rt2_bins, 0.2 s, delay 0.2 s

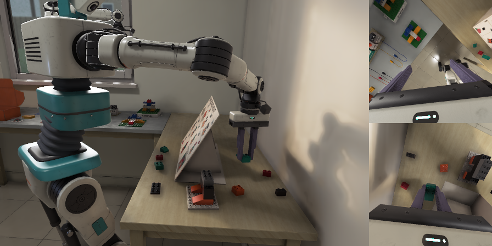R 447 -488 106, 1 0 -100, -80 60 -1, 30. L 436 339 396, 0 0 -100, 0 -100 0, 128. Base. Camera -270 -864 445, 69 67 -27, 70 -72 3

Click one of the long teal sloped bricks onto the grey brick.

0 92 134 136 128 128 122 214 128 128 128 128 128 128 0 128 128 128
